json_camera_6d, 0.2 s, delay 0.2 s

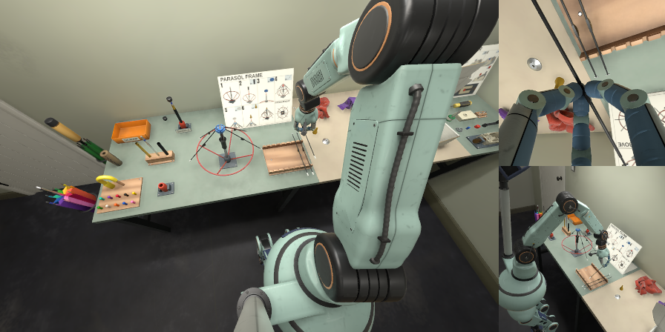R 255 -176 773, 23 31 92, -72 -58 37, 2, tips 0 -8 146, 10 6 147, -7 3 146. Base. Camera 774, 0 -46 -89
{"arm": {"position": [0.255, -0.176, 0.773], "rotation": [-0.653, 0.752, -0.091, -0.723, -0.583, 0.372], "gripper": 0.002, "thumb": [0.000, -0.008, 0.146], "index": [0.010, 0.006, 0.147], "middle": [-0.007, 0.003, 0.146]}, "base": [0.000, 0.000, 0.000]}

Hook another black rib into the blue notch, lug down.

{"arm": {"position": [0.164, -0.215, 0.728], "rotation": [-0.441, 0.896, 0.053, -0.898, -0.440, -0.030], "gripper": 0.000, "thumb": [0.000, -0.001, 0.142], "index": [-0.002, -0.001, 0.140], "middle": [0.003, -0.002, 0.140]}, "base": [0.000, 0.000, 0.000]}
